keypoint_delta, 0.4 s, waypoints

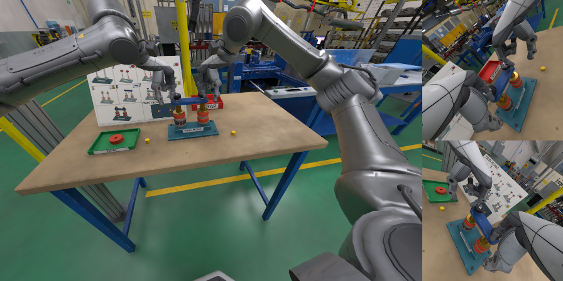R -9 196 508, 0 100 0, -64 0 76, 26, tips 13 18 134, 18 73 134, 7 47 80, -11 44 71. L -153 196 483, 0 100 0, -37 0 -93, 26, tips 13 -18 134, 16 -73 134, 7 -47 81, -11 -43 72. Base. Camera 372, 0 62 78, 100 0 0

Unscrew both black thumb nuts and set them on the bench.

R500505540505500493495500507t500499500i497518501m500500499r500499500 L530505521497500491503500505t500500500i500485502m500500500r500500499 B500501500
